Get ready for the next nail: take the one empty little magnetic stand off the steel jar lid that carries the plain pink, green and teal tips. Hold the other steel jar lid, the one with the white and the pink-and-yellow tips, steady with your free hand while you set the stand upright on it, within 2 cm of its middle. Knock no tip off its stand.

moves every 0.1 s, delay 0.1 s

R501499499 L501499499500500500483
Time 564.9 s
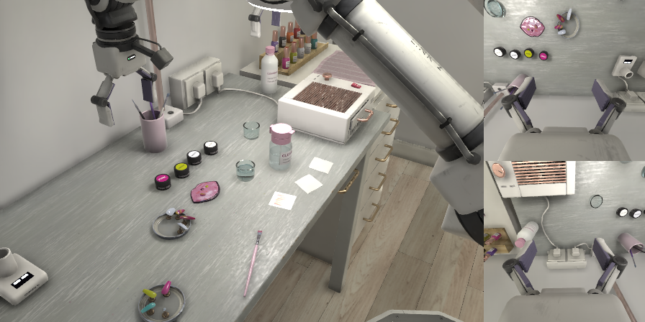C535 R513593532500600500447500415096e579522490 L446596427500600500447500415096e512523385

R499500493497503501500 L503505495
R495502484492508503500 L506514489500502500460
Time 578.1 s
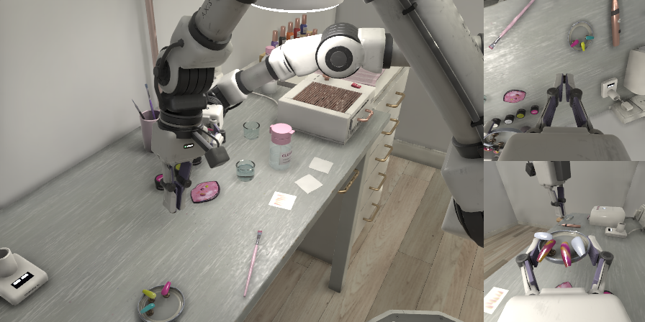C535 R473619435486500401401500514075e550583472 L470613394487598486420481443004e527504372

L504469555506521494500
L503477559506522493500
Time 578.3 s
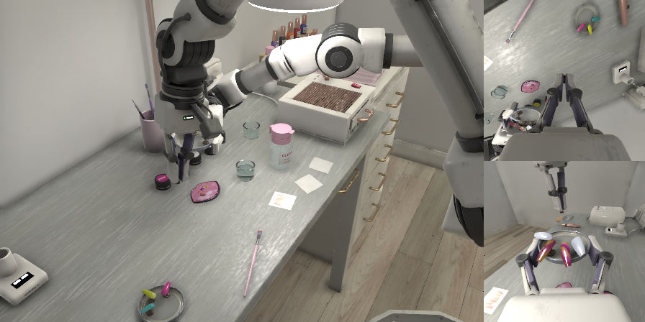C535 R473619435486500401401500514075e550583472 L471608402489599490414485451004e529504375

L502489561505522493500
L501498560505521494500
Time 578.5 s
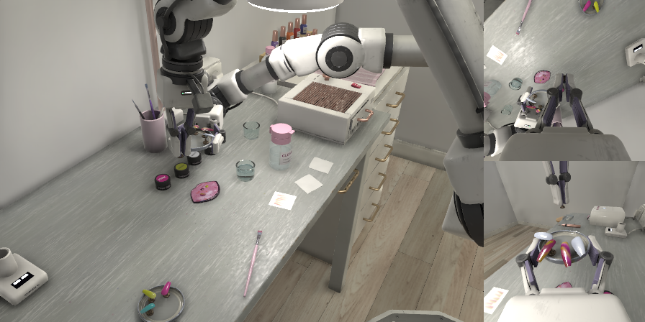C535 R473619435485500401401500515075e550583472 L471602416493600496406492468004e532507385

L501507551505517495500
L501513536504512497500
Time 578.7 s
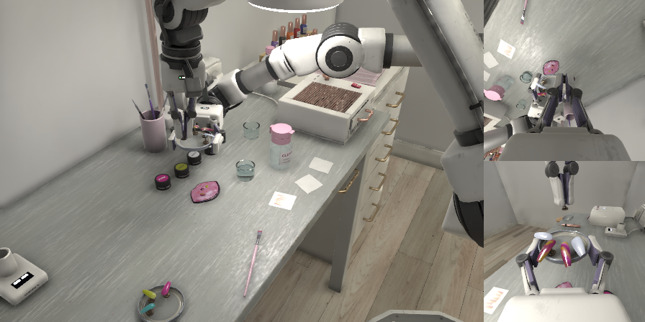C535 R473619435485500401401500515075e550583472 L471602425495600498403495478004e532509389

L501517519503506498500
L501519507
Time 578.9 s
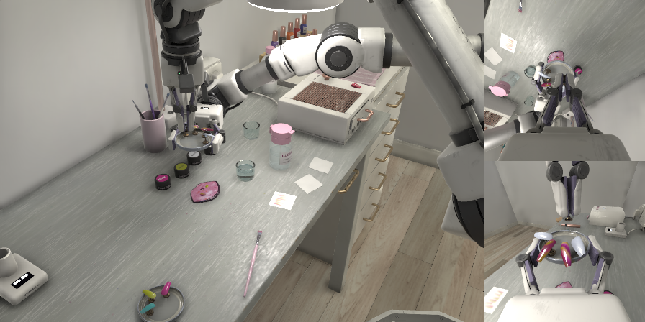C535 R473619435485500401401500515075e550583472 L471605433498600500401498487004e530513393

L501517501
L501512500500500501510
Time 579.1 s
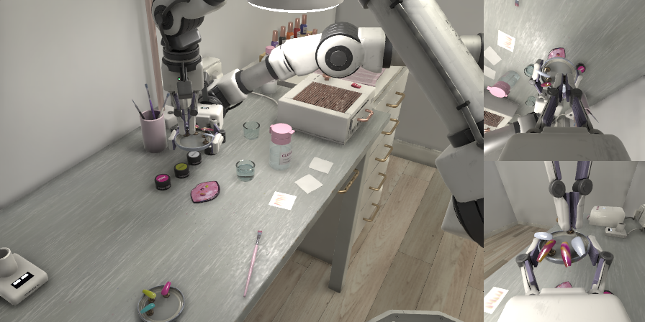C535 R473619435485500401401500515075e550583472 L471609435499600502401499488004e529515395

L501506500500500501507
L502502500
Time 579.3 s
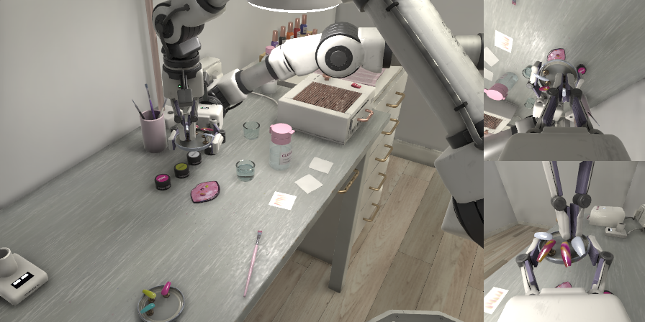C535 R473619435485500401401500515075e550583472 L471612435499600502401499488006e528516396

hold
L501497499
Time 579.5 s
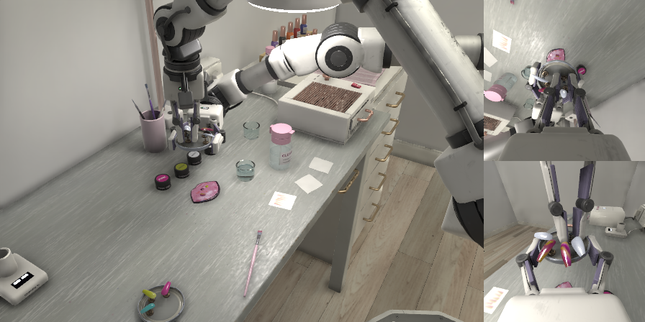C535 R473619435485500401401500515075e550583472 L471612435498600502401499488013e528517396

L501487499
L501479499500498500500
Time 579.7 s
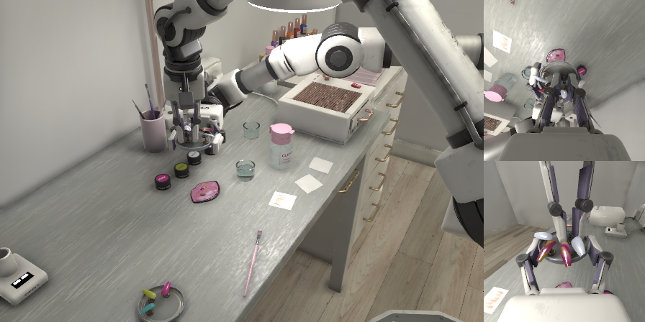C535 R473619435485500401401500515075e550583472 L471612435498600502401499488013e528516395

L502481497500488499500
L503491496500478499500
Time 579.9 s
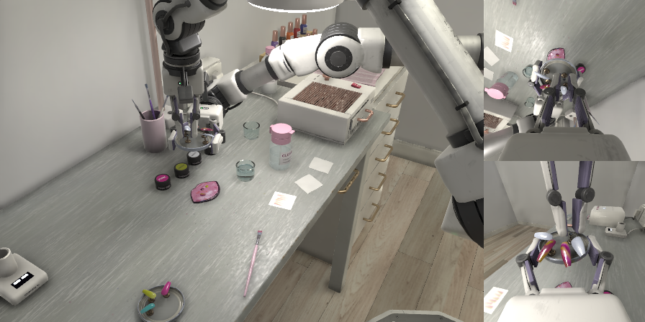C535 R473619435486500401401500514075e550583472 L471608435498600502401498488013e529515395

L503498495500472499500
L503500495500471499500
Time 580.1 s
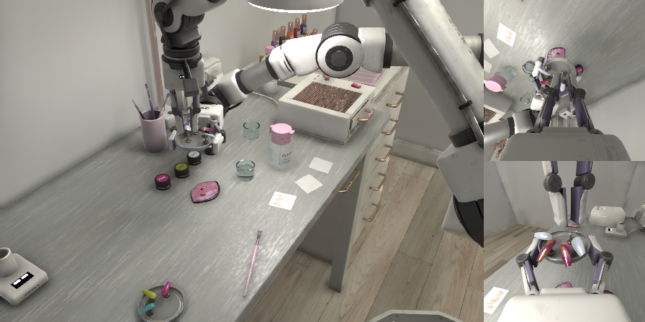C535 R473619435485500401401500515075e550583472 L471606434499600502403499474013e530514394

L503500494500471499500
L503500495500471499500
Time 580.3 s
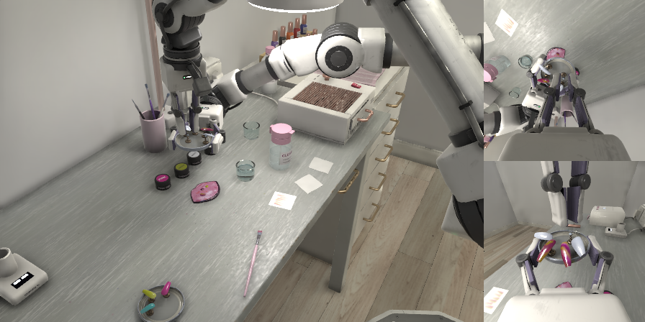C535 R473619435485500401401500515075e550583472 L471606433499600502411500455013e530513393

L504500495500470499500
L504500495500470499500
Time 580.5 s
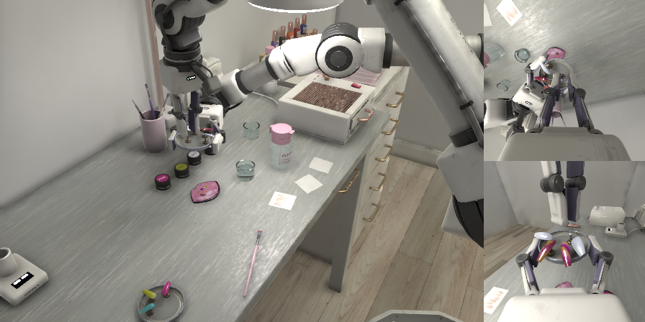C535 R473619435485500401401500515075e550583472 L472607432499600502421501438013e530513393

L503500494500471499500
L503500494500471499500
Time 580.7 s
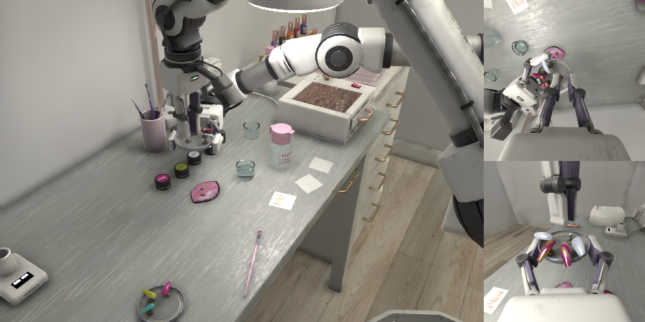C535 R473619435485500401401500515075e550583472 L472607431500600502436501423013e530512392

L503500495500471500500
L504500495500470500500
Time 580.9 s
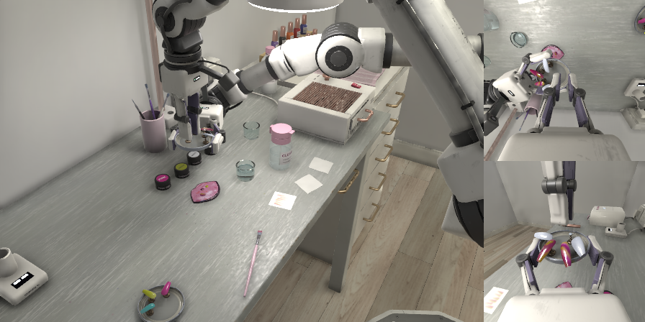C535 R473619435485500401401500515075e550583472 L473607430500600502452502412013e530512391

L504499495500471499500
L503499496501474499500
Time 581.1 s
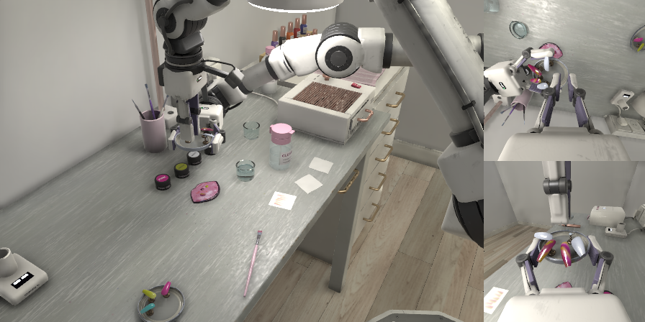C535 R473619435485500401401500515075e550583472 L473607429500600502471501404013e530511391

L502500497500480499500
L502500497500486500500
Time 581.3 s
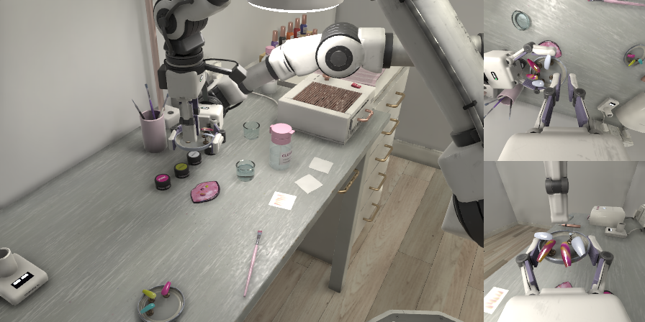C535 R473619435485500401401500515075e550583472 L473607428500600502489502401013e530511390

L502499498500493500500
hold
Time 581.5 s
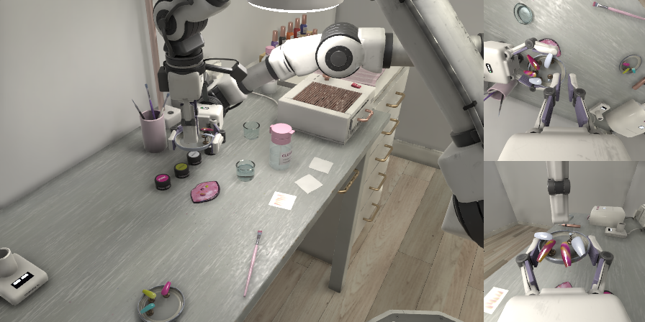C535 R473619435485500401401500515075e550583472 L474607428500600502502502400013e530511390

hold
L501499500500500500500
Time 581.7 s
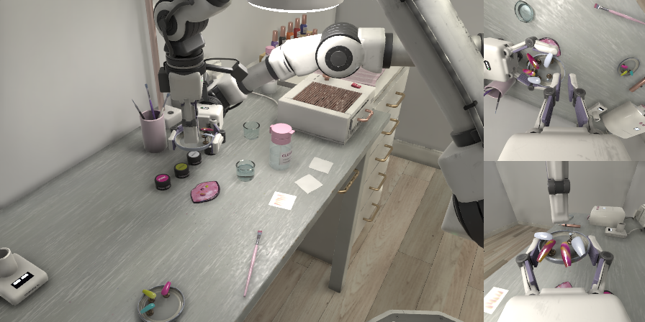C535 R473619435485500401401500515075e550583472 L474607428500600502502502400013e530511390

hold
L502504501
L502513501
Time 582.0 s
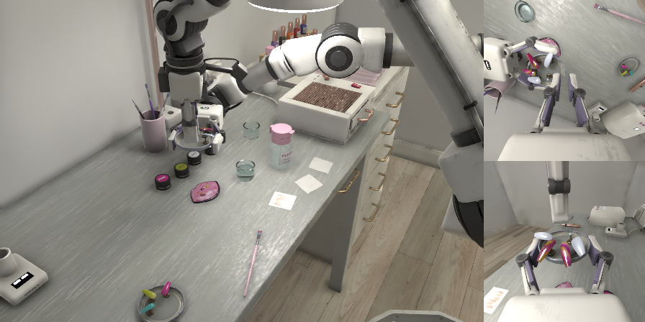C535 R473619435485500401401500515075e550583472 L474607428500600502503502400013e530511390

L502518501499499500500
L501517501
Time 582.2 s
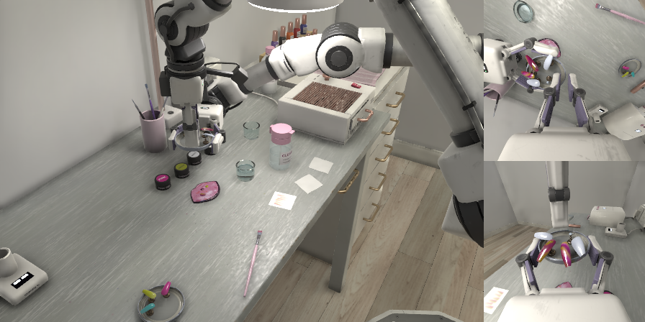C535 R473619435485500401401500515075e550583472 L474611428501600502503502400013e530511391

L501511501
hold
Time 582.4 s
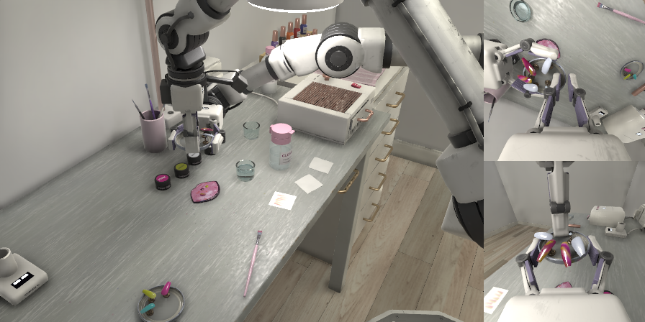C535 R473619435485500401401500515075e550583472 L474614428501600501503501400013e528513392

hold
hold
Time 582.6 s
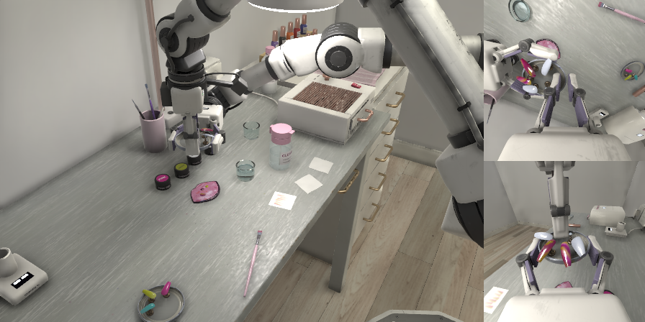C535 R473619435485501401401500515075e550583472 L474614428501600501503501400013e528514392

L501500500500500500487
hold
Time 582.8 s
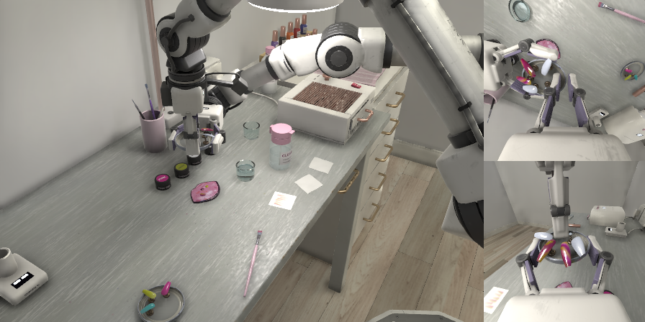C535 R473619435485501401401500515075e550583472 L474614428500600502503502400013e528514392

hold
hold
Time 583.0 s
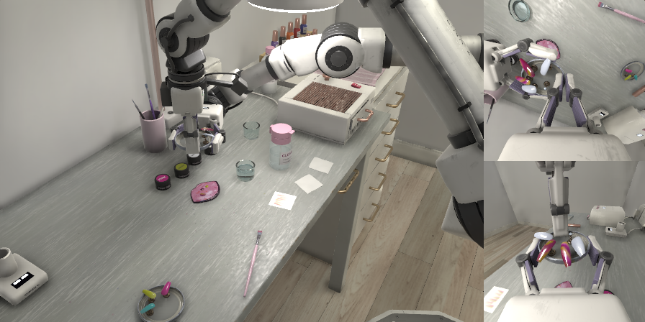C535 R473619436485501401401500515075e550583472 L474614428501600501503501400003e528514392

hold
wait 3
R503498499499500500521
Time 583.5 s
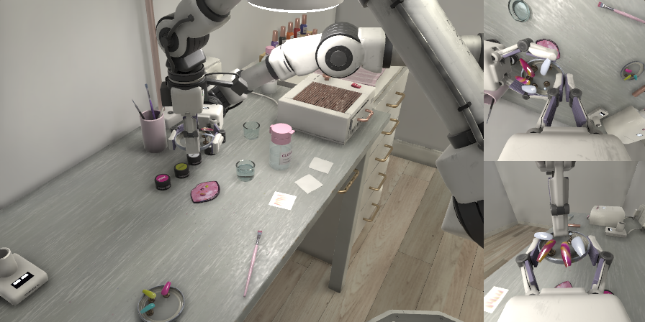C535 R473619436485501401401500515075e550583472 L474614428501600501504501400003e528514392

hold
hold
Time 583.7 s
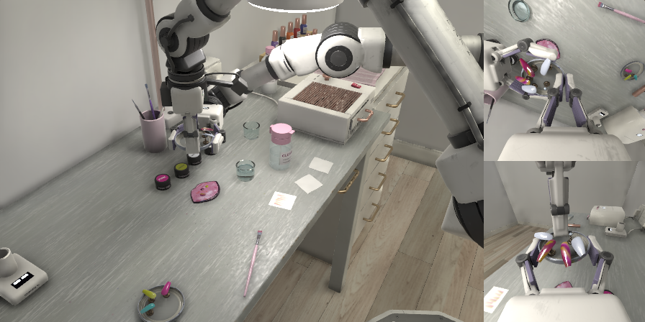C535 R473619436485500401401500515079e550583472 L474615428501600501504501400003e528514392

R502499499
R503499503 L500498494
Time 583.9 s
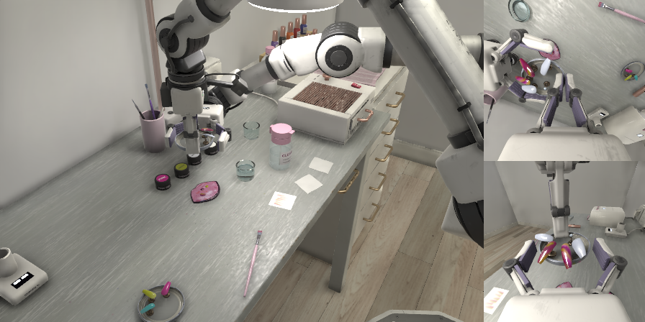C535 R473619435485500401401500515096e550583472 L474615428501600501503501400003e528514392

R504499509 L499499485
R505499515 L497500472
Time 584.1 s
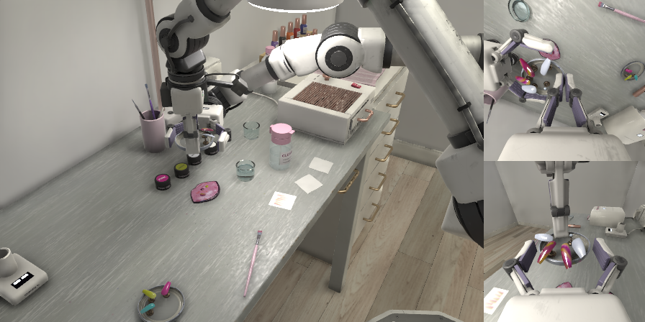C535 R473619436485500401401500515096e550583473 L473615427501600502503502400003e527513390

R505499518 L494502459500501500500
R505499518 L490510456500505501500
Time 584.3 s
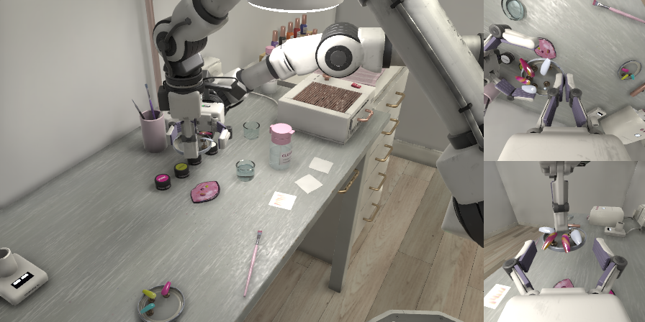C535 R474619439485500401401500515096e550584474 L473615423501600502503502400003e526512388

R505499516 L485525463499511501500
R504499510 L482540475498517501500
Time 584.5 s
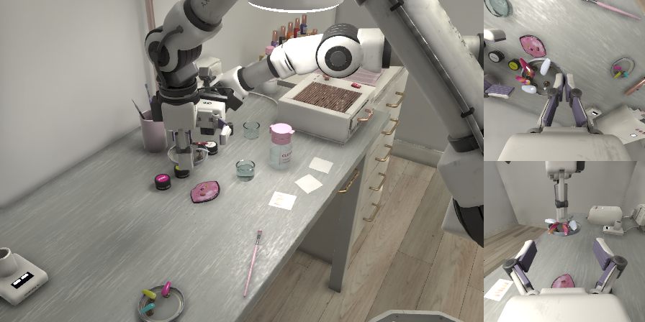C535 R474619442485500401401500515096e551585476 L471616414501600503501503400003e522511380

R503499505 L479548485498520501500
L481549491499519501500
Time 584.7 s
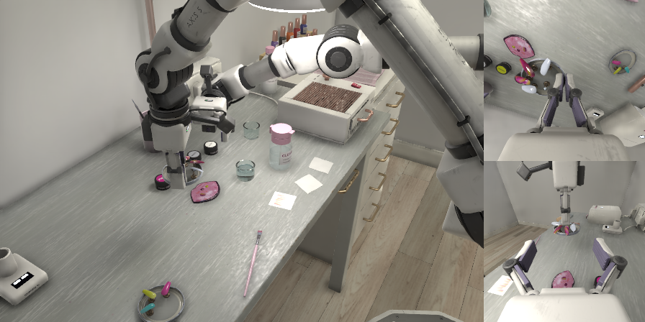C535 R475619445485500401401500515096e552586478 L468624408501600502490502401003e516515377

R503498500 L485547493499517501500
L490541495499512502500
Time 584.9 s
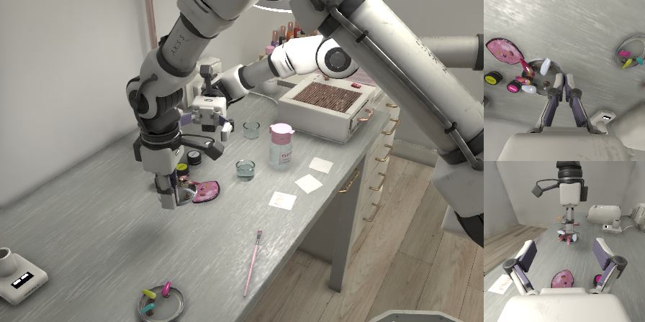C535 R474619445485500401401500515096e552586478 L463634406501600501477501403003e509521377

L496535498
L500526500500502501500
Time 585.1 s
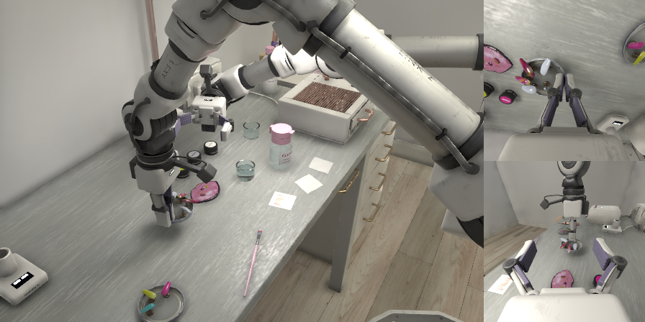C535 R474619445485500401401500515096e552586478 L461644405500600500467500406003e503530379

L501517500
L501508500500501500510
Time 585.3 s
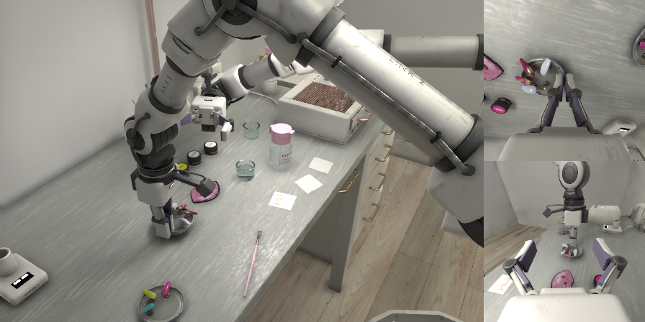C535 R474619445485500401401500515096e552586478 L460649405500600500466500406003e502532380

L501502500500500500507
hold
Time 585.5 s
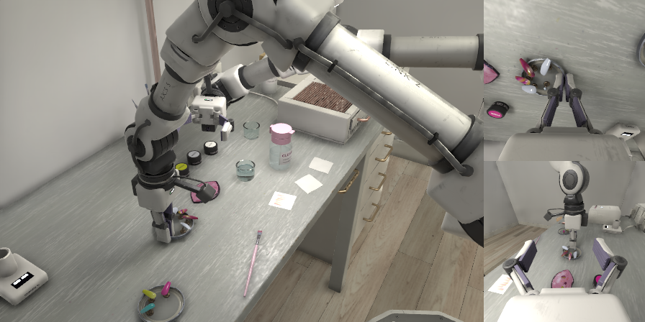C535 R474619445485500401401500515096e552586478 L460651405500600500466500406010e502533380

hold
L501494500
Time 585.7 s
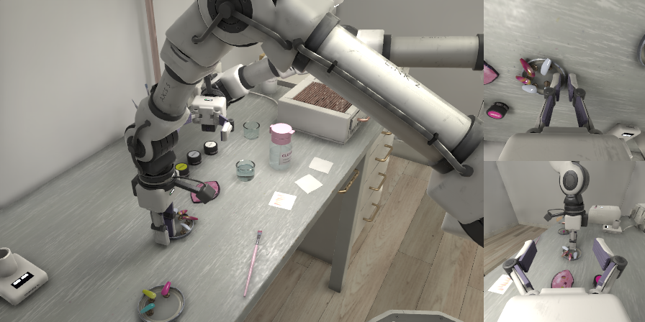C535 R474619445485500401401500515096e552586478 L460651405500600500466500406013e502533380

L501486500
L500475497500500500511
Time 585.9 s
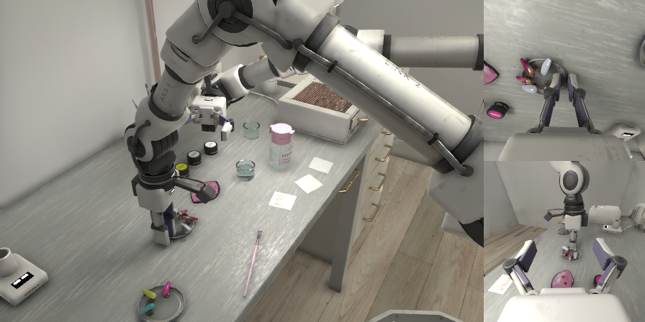C535 R474619445485500401401500515096e552586478 L460650405500600500466500406013e502533380

L499465492
L496460485500500500527
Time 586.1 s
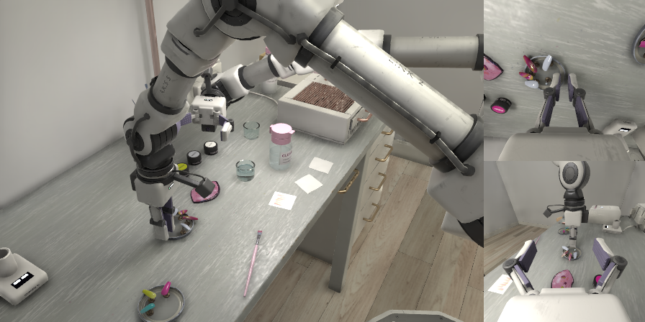C535 R474619445485500401401500515096e552586478 L460646405500600500466500406016e503530378

L494461480
L493468480500500500515
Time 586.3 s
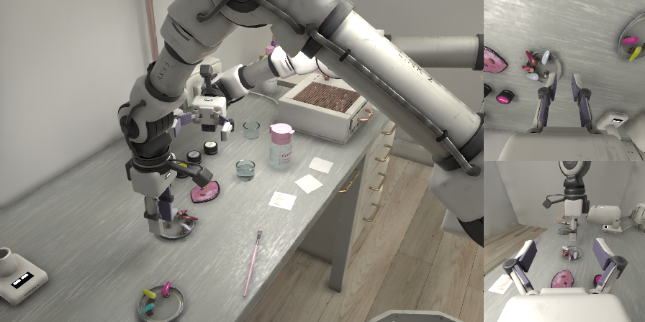C535 R474619445485500401401500515096e552586478 L459638402500600500466500406035e505525374

L495477485
L498486491
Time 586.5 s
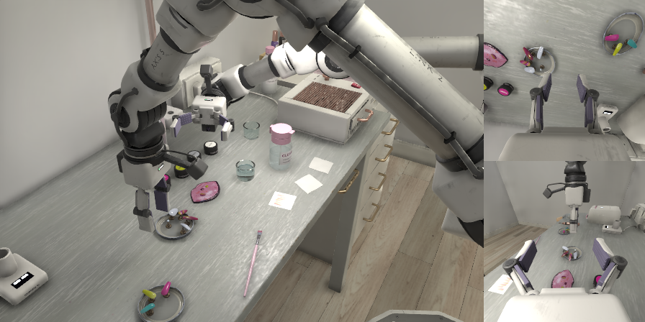C535 R474619445485500401401500515096e552586478 L458631397500600501466501406050e506520366

hold
hold
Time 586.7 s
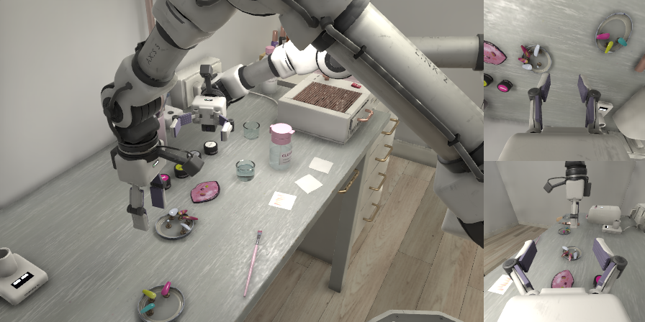C535 R474619445485500401401500515096e552586478 L457628396500600501466501406050e506519365

hold
L501499500
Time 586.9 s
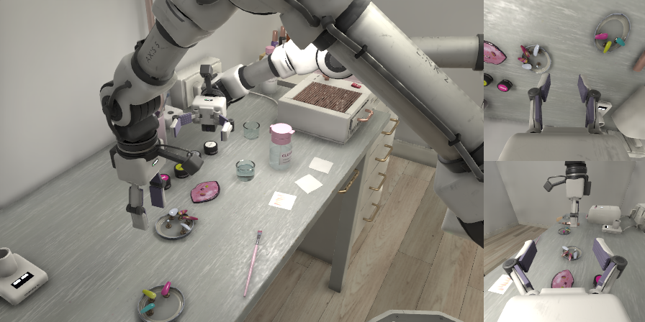C535 R474619445485500401401500515096e552586478 L457628396500600501466501406050e506519365

hold
hold
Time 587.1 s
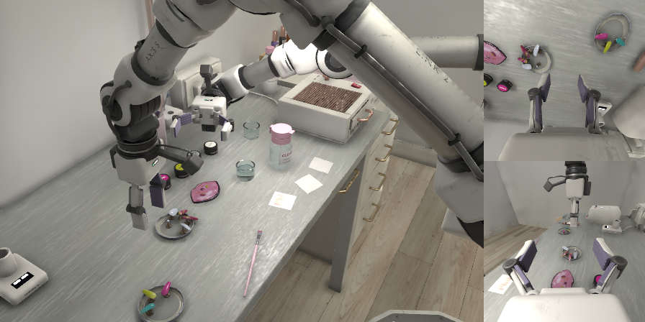C535 R474619445485500401401500515096e552586478 L457628396500600500466500406050e506519365

hold
hold
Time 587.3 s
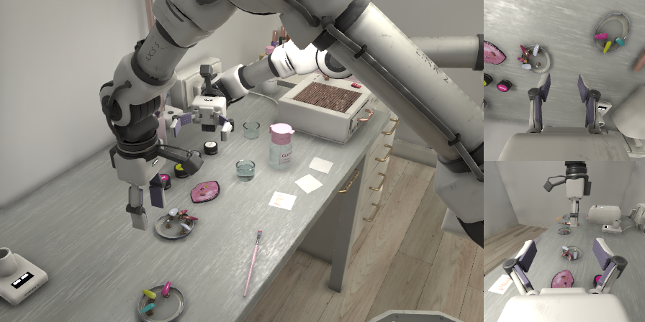C535 R474619445485500401401500515096e552586478 L457628396500600500466500406050e506519365

hold
hold
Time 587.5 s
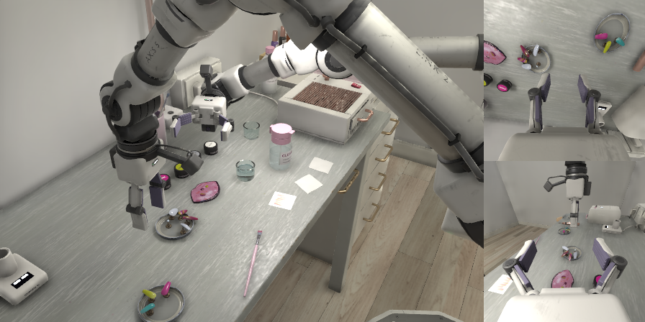C535 R474619445485500401401500515096e552586478 L457628396500600500466500406050e506519365

hold
hold
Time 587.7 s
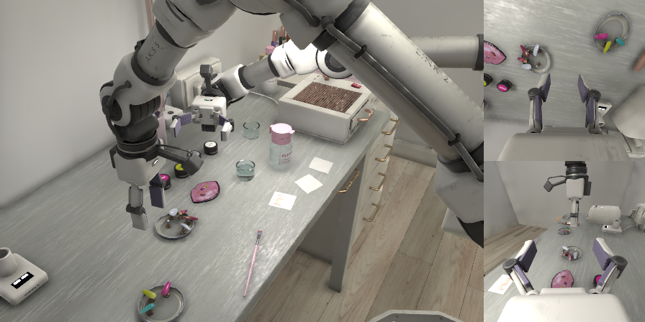C535 R474619445485500401401500515096e552586478 L457628396500600500466500406050e506519365

done
